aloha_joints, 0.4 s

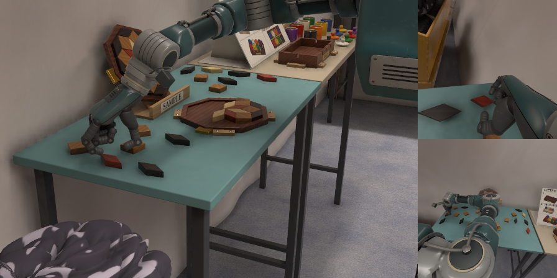R joints 80 8 -96 83 60 -51 37, 550 195 21, -1 -1 -100, 67 74 -1, 25, tips 16 19 107, 17 74 108, 6 43 74, -10 40 66, -22 39 59. Torso joints 646. Base. Camera -24 1041 479, 37 -85 -39, -92 -40 1
[1.399, 0.141, -1.669, 1.448, 1.046, -0.888, 0.645, 0.26, 0.016, 0.019, 0.107, 0.017, 0.074, 0.108, 0.006, 0.043, 0.074, -0.010, 0.040, 0.066, -0.022, 0.039, 0.059, 0.646, 0.000, 0.000, 0.000]

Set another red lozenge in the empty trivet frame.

[1.405, 0.118, -1.685, 1.420, 1.048, -0.861, 0.641, 0.26, 0.016, 0.019, 0.107, 0.017, 0.074, 0.108, 0.006, 0.043, 0.074, -0.010, 0.040, 0.066, -0.021, 0.039, 0.059, 0.645, 0.000, 0.000, 0.000]
